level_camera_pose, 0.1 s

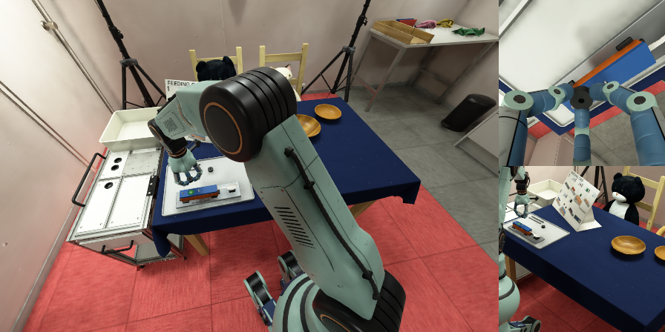R -234 569 398, -1 100 0, 54 0 -84, 20, tips 0 -18 146, 15 9 146, -16 9 146. Camera 679, 0 78 63, 100 0 0
R442642350499600500554500416020t500500500i500500500m500500500

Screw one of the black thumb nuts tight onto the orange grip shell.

R436640344499600500565500424005t500510496i487493493m512493493
